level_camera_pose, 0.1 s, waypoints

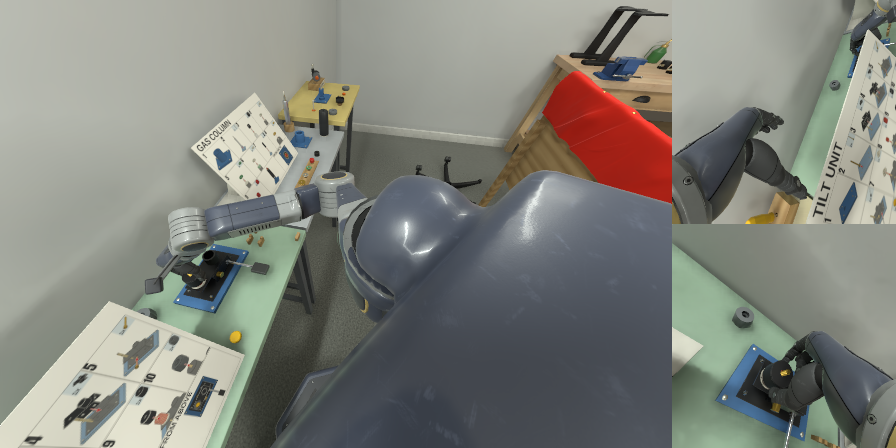R -377 536 271, 2 100 2, -98 2 22, 27, tips 15 17 125, 15 73 125, 7 46 63, -10 43 56, -22 42 51. L -483 300 -177, 0 100 0, 61 0 -80, 96, tips 15 12 123, 21 -106 124, 4 -106 125, -13 -107 122, -28 -104 102. Base. Head -57 50. Camera 625, 0 77 64, 100 0 0
R406634318502600502402502522027t500500500i500500500m500500500r500500500l500500500 L379575206500600500561500420096t500500500i500500500m500500500r500500500l500500500 B500500500 E500500

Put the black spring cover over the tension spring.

R406634318502600502402501522037t500493500i500509500m500499506r500496503l501498505 E504499
